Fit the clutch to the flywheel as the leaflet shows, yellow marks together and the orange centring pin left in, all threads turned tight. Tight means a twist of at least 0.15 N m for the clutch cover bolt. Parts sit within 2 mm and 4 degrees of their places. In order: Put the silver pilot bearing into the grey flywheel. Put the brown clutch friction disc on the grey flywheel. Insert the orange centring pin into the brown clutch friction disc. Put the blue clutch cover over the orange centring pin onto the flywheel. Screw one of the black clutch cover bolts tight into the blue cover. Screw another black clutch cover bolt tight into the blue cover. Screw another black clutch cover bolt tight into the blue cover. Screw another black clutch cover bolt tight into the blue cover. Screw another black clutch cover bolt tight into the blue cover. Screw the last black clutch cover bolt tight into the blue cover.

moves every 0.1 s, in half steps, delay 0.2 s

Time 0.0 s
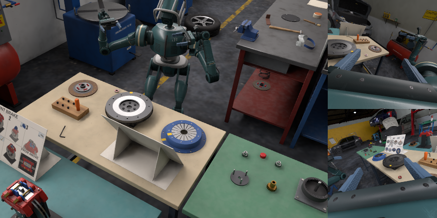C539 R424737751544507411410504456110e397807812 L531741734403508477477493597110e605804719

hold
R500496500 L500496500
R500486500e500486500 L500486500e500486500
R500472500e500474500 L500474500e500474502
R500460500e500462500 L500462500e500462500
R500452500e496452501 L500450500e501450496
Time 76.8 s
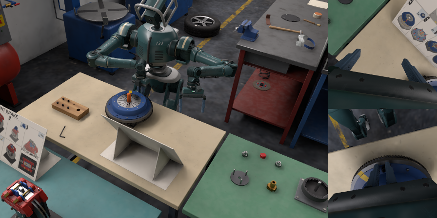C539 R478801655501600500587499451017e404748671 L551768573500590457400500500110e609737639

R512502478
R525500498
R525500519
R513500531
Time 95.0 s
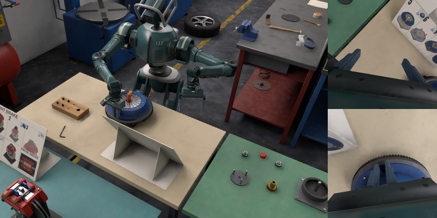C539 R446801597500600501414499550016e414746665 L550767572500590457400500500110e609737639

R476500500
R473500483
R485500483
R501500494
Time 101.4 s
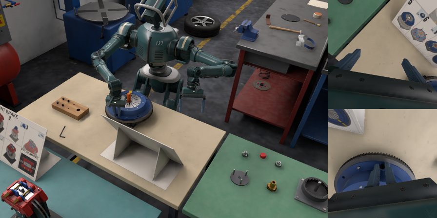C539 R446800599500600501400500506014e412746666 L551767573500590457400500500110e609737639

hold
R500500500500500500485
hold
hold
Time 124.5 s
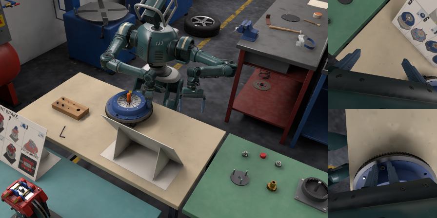C539 R494801625500600500490500400025e427745661 L551767573500590457400500500110e609737639

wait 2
R500484500
R498452500
R484430509500504500500
R459428525500510500500
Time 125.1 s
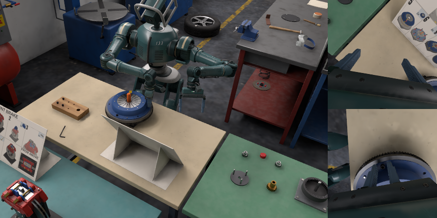C539 R494799625500600501490501400025e427744661 L551767572500590457400500500110e609737639

R432448543500518500500
R411474554500522500500
R405494558500524500500
R401502558502526500500
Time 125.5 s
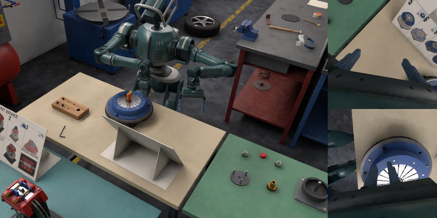C539 R484786632500600500481500402025e418738663 L551767573500590457400500500110e609737639

R398502551502528500500
R391502534502528500500
R388502511502528500500
R388502493502528500500
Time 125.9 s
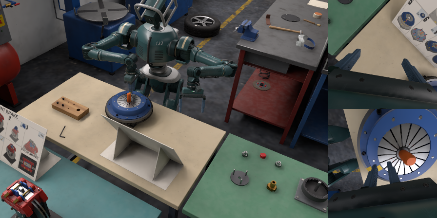C539 R462785642500600500463500407025e397738675 L551767573500590457400500500110e609737639

R385500484502530502500
R386500480500530502500
R386500480500530500500
R388502480500528500500
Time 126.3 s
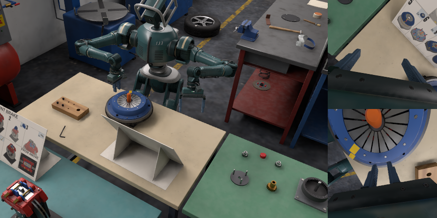C539 R439785641500600500444500417025e383739689 L551767573500590457400500500110e609737639

R386500478500528502500
R386500478500528502500
R388500480500528502500
R388500480500530500500
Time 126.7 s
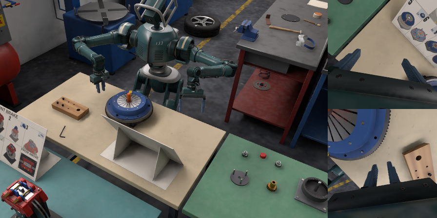C539 R415786636500600500428500430025e376739700 L551767573500590457400500500110e609737639

R386500478500530500500
R388500478500528502500
R388500480500528502500
R386500480500528502500
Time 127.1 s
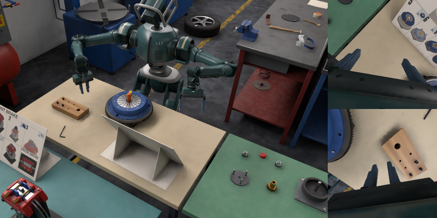C539 R391786632501600500415501447025e374739705 L551767573500590457400500500110e609737639

R390504479500528502500
R392516479500528502500
R414538483498522502500
R449570489498512502500
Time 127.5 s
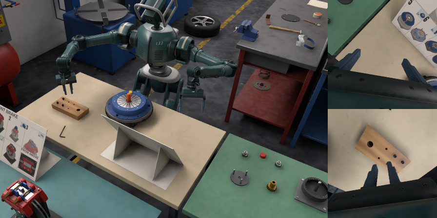C539 R367786628500600501406500466025e375739703 L551767573500590457400500500110e609737639

R479584494500506502500
R494574497
R498546498
R500520498
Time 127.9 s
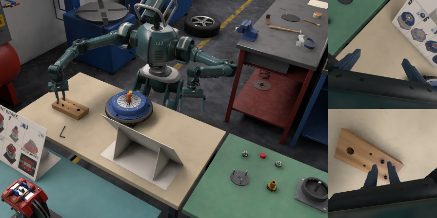C539 R357800626500600500403500475025e377743699 L551767573500590457400500500110e609737639

hold
hold
R504512503
R505524507
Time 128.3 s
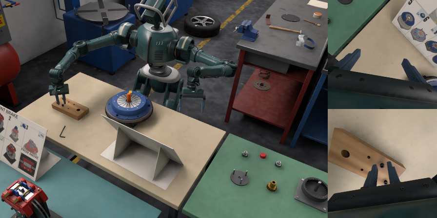C539 R357804626500600500403500474025e378746698 L551767573500590457400500500110e609737639

R503526507
R500520502
hold
R500504500
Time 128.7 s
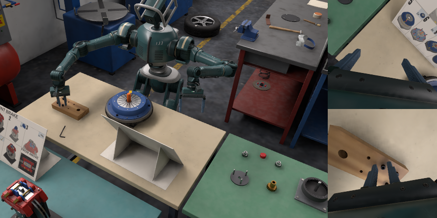C539 R358809627500600500403500474025e377747700 L551767573500590457400500500110e609737639

hold
hold
R500500500500500500474
hold
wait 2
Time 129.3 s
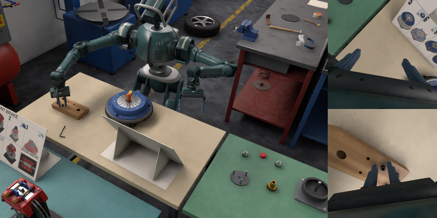C539 R358810627500600500403500474024e377748700 L551767573500590457400500500110e609737639

hold
hold
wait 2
R500466500
R502432500500502500500
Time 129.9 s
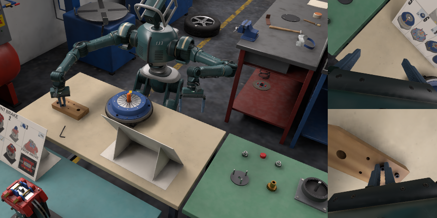C539 R358810627500600500403500474012e377748700 L551767573500590457400500500110e609737639

R516410499498508500500
R533416500500516498500
R553444499500526498500e494474509
R569476498500534498500e495484507
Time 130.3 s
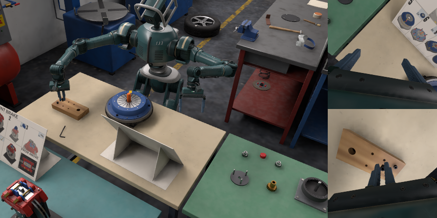C539 R360796627500600499402499478012e376743701 L551767573500590457400500500110e609737639

R578496497502538500500e500496502
R580500496500538498500
R580500496500538498500
R578502497500540498500
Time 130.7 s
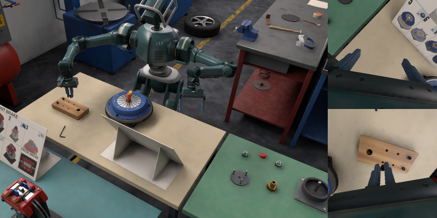C539 R374790626500600500400500503012e375740702 L550767572500590457400500500110e609738639

R578500497500538500500
R578500497500538500500
R578500497500538498500
R578500497500540498500
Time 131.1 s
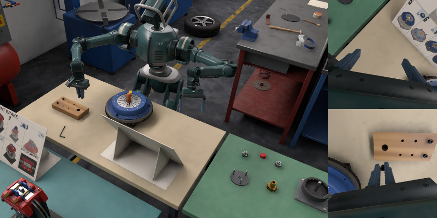C539 R391791626500600499405500530012e376741701 L551767573500590457400500500110e609738639

R578500497500540498500
R578500495500538500500
R578500495500538500500
R578502497502538498500
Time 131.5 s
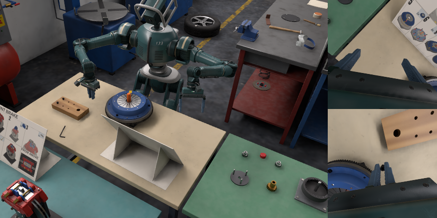C539 R407790625500600499417501556012e379741696 L551767573500590457400500500110e609738639

R576504497500538498500
R569510498500534500500
R547520498500524500500
R527528499500514498500
